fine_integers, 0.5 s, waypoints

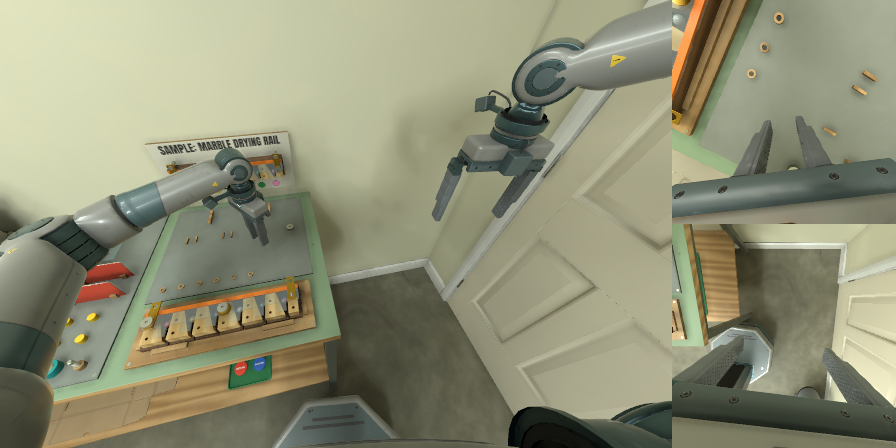R 475 -322 277, 0 0 -100, 0 -100 0, 128. L 625 205 62, -2 0 -100, 69 73 -1, 38. Base. Camera 136 -6 611, 70 -5 -72, -7 -100 0
47476,-32169,27682,-31416,-4,22,12800,62460,20466,6195,-11527,-29069,100,3835,0,0,0

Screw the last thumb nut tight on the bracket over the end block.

47475,-32231,27655,-31406,-4,16,12800,71210,12421,4269,-196,-31380,-59,3835,50,-38,-7
